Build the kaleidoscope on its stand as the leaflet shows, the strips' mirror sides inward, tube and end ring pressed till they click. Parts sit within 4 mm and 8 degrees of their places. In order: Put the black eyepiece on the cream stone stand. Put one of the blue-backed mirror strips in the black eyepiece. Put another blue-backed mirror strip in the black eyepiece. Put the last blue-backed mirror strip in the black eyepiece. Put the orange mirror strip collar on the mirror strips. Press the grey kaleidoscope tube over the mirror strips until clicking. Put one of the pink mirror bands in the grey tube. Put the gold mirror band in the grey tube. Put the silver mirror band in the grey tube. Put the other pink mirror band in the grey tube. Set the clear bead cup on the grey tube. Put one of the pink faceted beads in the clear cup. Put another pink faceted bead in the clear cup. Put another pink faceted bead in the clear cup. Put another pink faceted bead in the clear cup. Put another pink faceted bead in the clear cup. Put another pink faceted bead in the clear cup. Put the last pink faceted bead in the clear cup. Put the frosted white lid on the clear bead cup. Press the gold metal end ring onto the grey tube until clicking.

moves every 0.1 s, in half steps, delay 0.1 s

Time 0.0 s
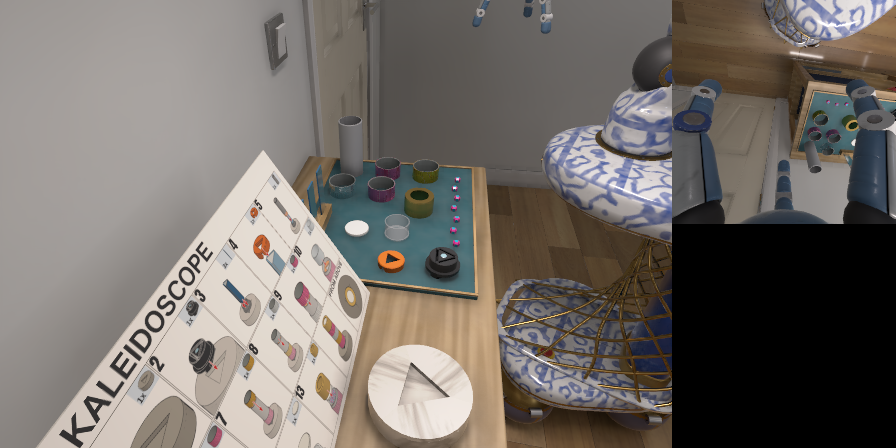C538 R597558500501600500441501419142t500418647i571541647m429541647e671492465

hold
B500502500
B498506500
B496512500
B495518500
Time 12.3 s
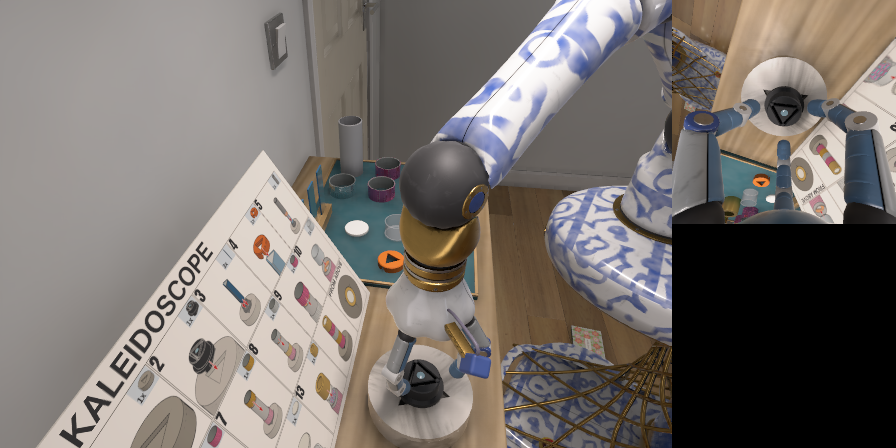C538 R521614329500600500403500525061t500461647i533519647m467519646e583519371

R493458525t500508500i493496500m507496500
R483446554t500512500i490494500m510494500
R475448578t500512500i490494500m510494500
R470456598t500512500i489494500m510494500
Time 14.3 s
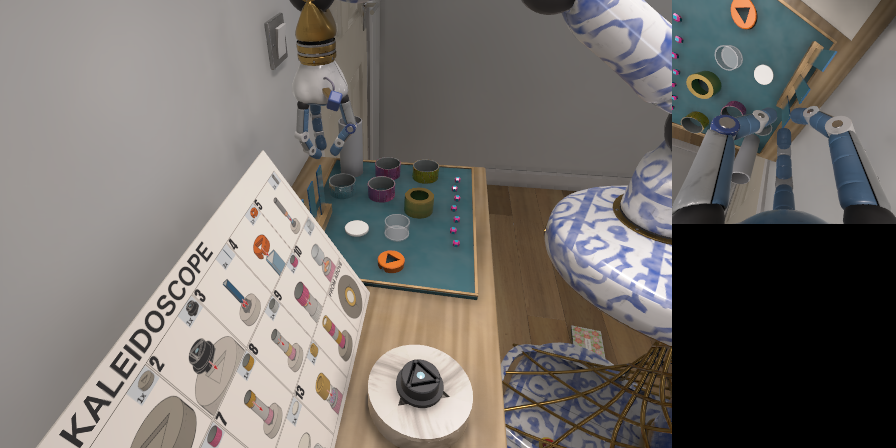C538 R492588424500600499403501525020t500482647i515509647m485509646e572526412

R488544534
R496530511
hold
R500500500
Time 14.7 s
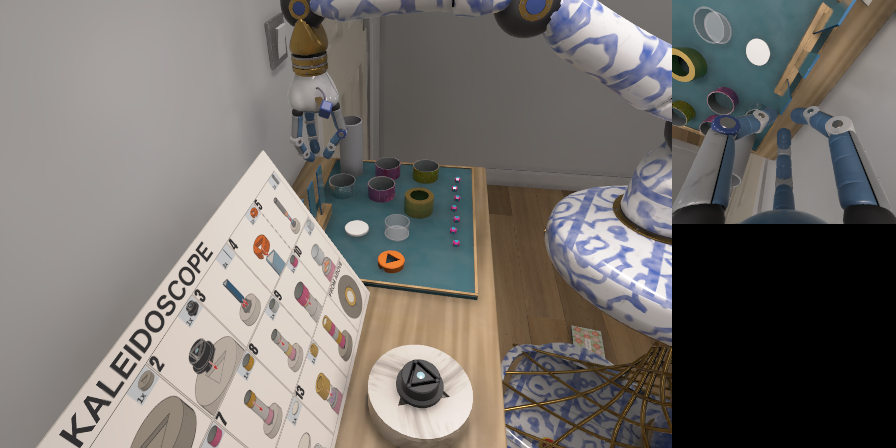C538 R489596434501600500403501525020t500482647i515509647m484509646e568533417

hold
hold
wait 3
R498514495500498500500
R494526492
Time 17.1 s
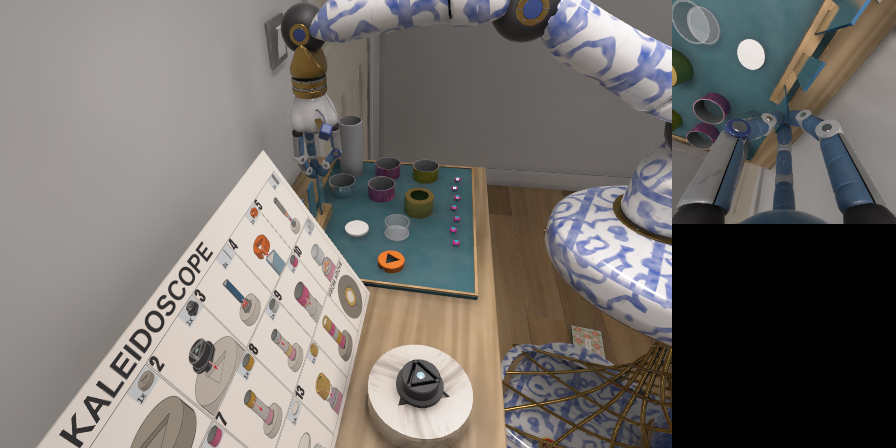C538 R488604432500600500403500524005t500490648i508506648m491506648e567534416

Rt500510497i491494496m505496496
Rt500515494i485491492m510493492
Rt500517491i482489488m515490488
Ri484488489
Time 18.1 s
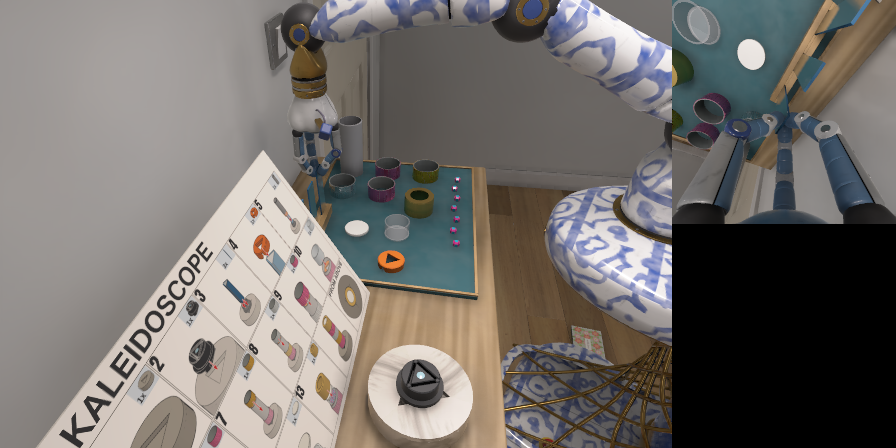C538 R488603432500600500403500524000t500491647i506505647m494505646e567534416

R515458480500490500500i486487489m514489490
R534464452500474500500
R551472427500460500500
R560478413500452500500
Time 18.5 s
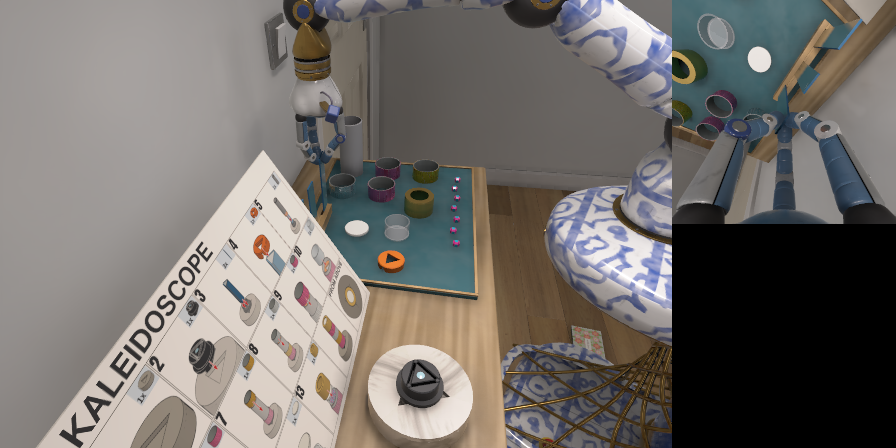C538 R491595427500600500401500515000t500491647i506505647m494505646e572527414

R561484409501448498500
R557486410501446498500
R553488410501446498500
R545488408501446498500t500515492m513488490
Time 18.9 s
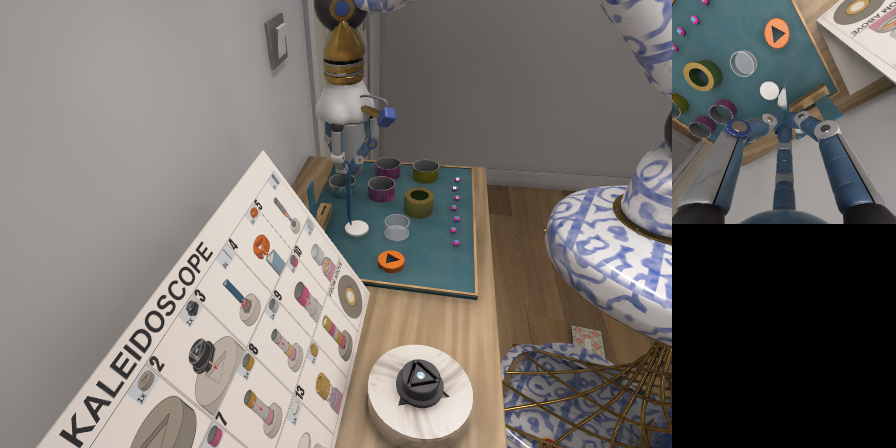C538 R503592409499600501402500478000t500491647i506505647m494505646e584512408

R539490408499446497500
R532490407499448497500
R530488407499448497500
R527490405501446498500
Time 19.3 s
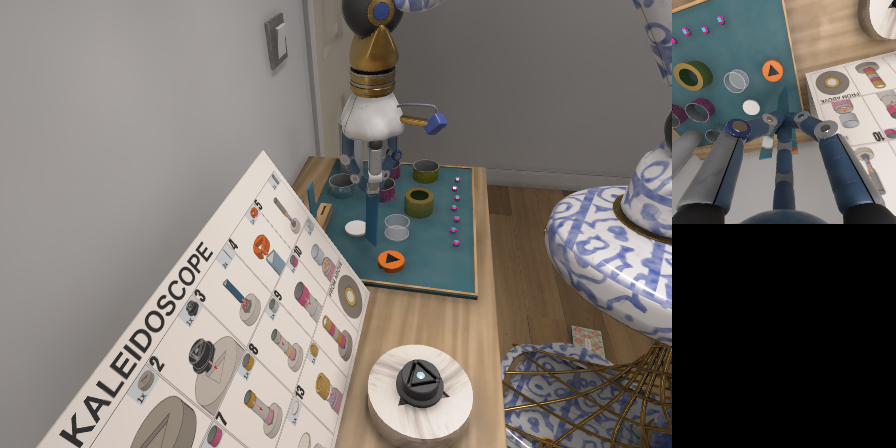C538 R512589389500600501418500442000t500491647i506505647m494504646e590507403

R522490406500446500500i487486490
R519490403500446500500
R517490402498448499500
R514490399499448497500
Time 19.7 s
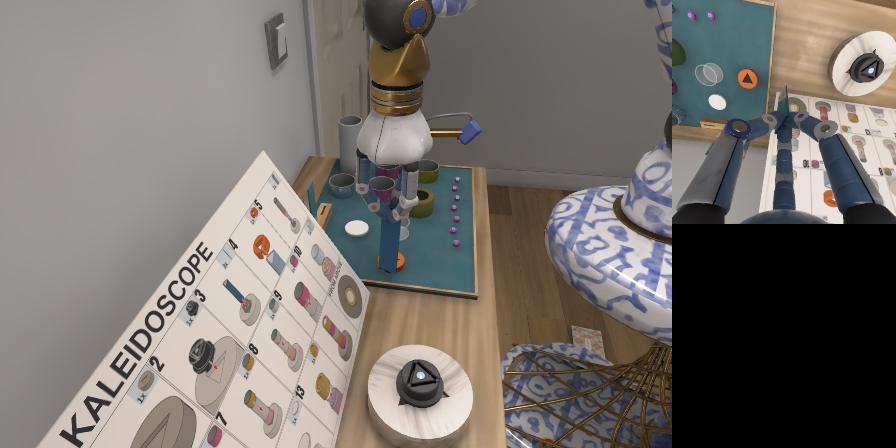C538 R517587370500600501447501415000t500491647i506504647m494504646e591506397

R512490398501448498500
R514490393500446500500
R515492391500446500500
R514496393498450499500
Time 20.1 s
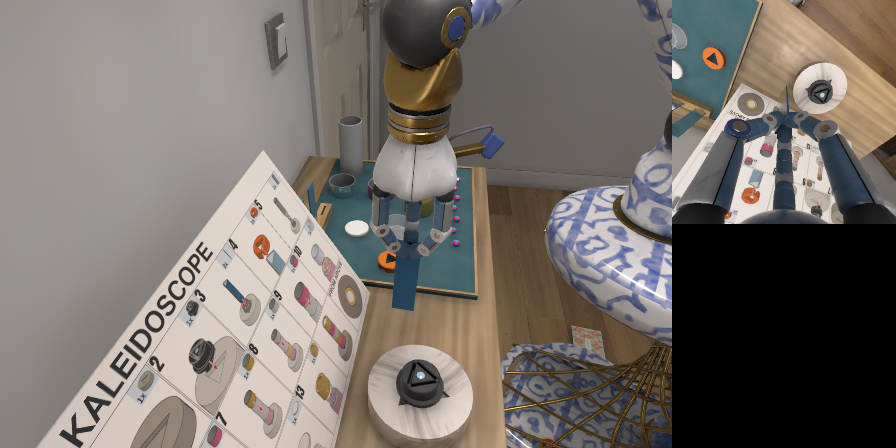C538 R519585348500600502483502402000t500491647i506504647m494504646e587510390

R512504398498456499500
R511512421499472502500
R508518448t500516491m512488490
R502514475
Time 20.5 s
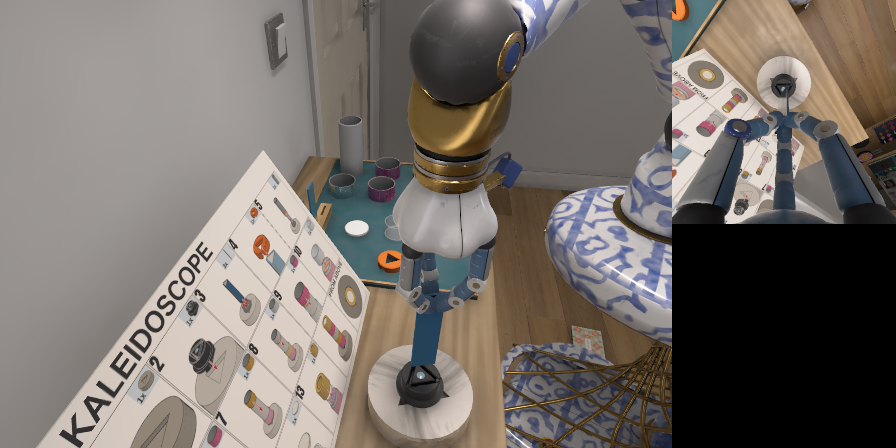C538 R522586327500600502513502401000t500491647i506504647m494504646e582516380

R501506492498500499500
hold
hold
hold
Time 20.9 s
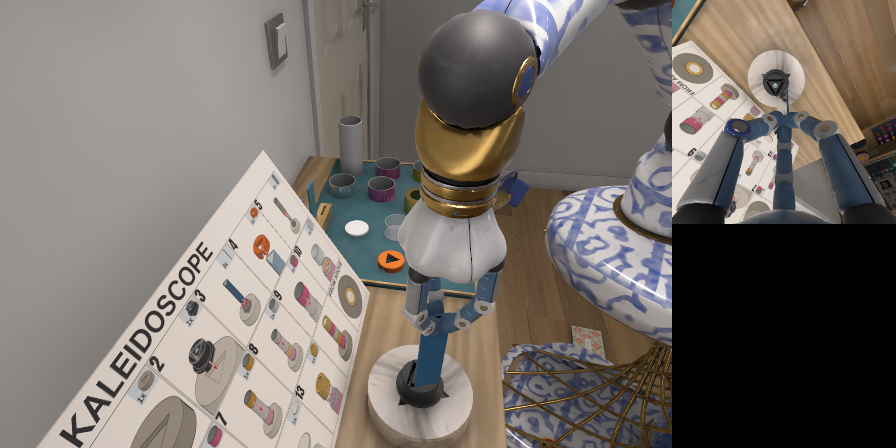C538 R522588324500600501514501401000t500491647i506504647m494504646e582517378

hold
hold
R494504504503500497500i488486490m511488491
R487510506506500494500
R488516504506500494500
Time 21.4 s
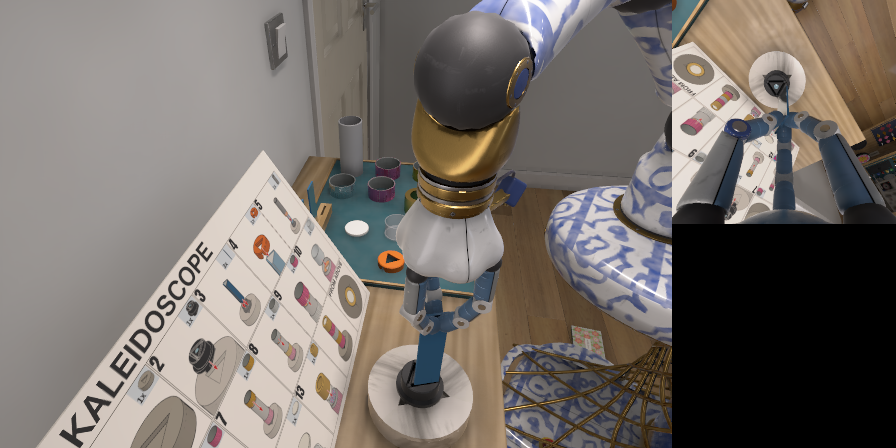C538 R522588325502600502514502401000t500491647i506504647m494504646e581518378

R497518501
R502516501
R499514502
R499510502
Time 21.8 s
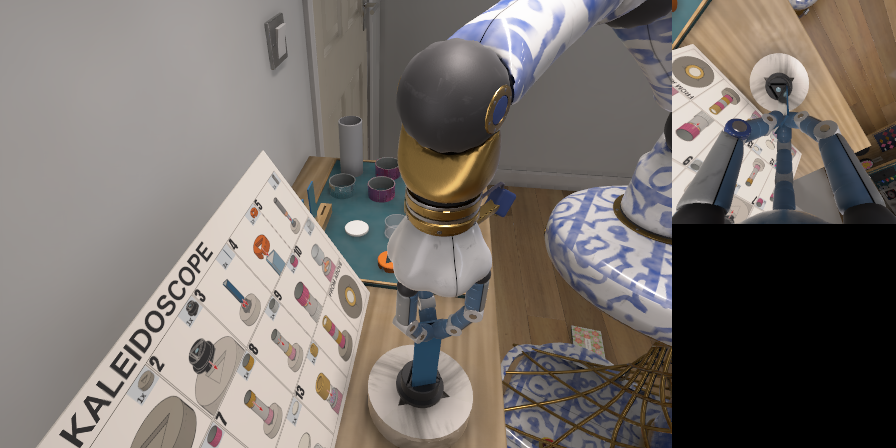C538 R521592325504600505514504401000t500491647i506504647m494504646e579521376

R500504500
hold
hold
R500506500
R500512500i489486490m510488491
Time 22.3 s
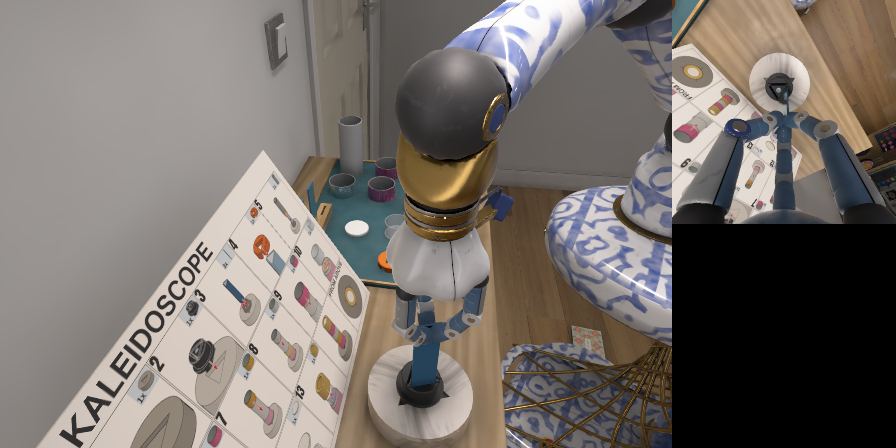C538 R521593325504600505514504401000t500491647i506504647m493504646e578521376

R500514500
R500510500
R502506501
hold
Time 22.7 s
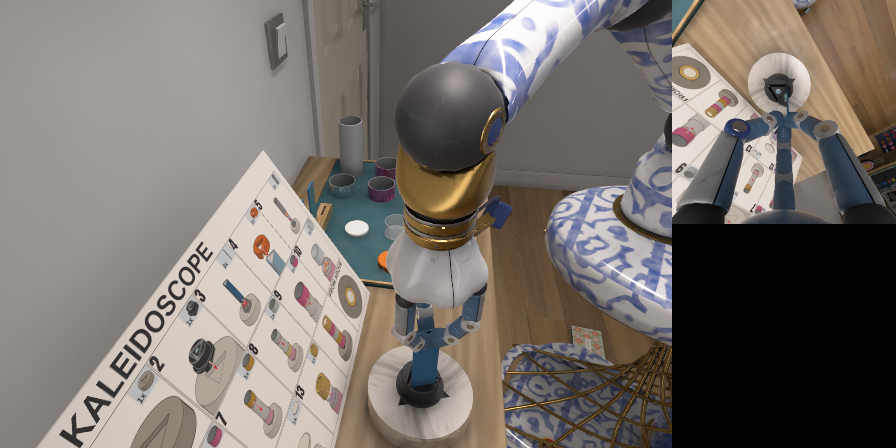C538 R521595325504600505514504401000t500491647i506504647m493504646e578522376

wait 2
R498502499t500509496i495493496m505494497
Rt500499500i499500500m501500500
R500502500i501500500m499500500
Rt500499500i501500500m498500500
